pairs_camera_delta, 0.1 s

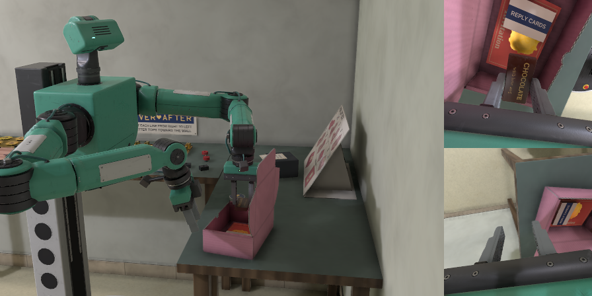R -72 194 1331, 29 86 42, 4 -45 89, 44. L 64 164 1573, 1 96 28, -98 -5 18, 39. Base. Camera 714, -1 -96 -29

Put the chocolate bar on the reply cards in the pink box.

R: position x=+0 y=+0 z=+0 | L: position x=-11 y=+17 z=-50 rotation rx=-0.2 ry=+6.4 rz=+1.6 grip=-5 | base forward=+0 left=+0 turn_left=+0.0
